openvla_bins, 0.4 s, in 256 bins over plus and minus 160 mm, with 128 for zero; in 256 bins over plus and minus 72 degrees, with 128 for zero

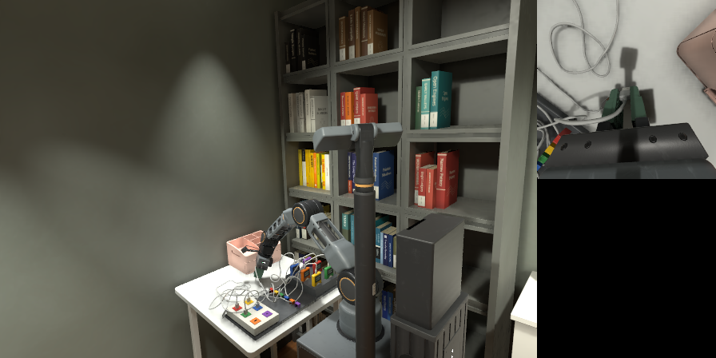R -51 462 1484, -30 94 16, -5 -18 98, 15. Base. Camera 762, -6 -98 -18

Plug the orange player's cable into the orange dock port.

127 129 127 126 102 121 15 128 128 128
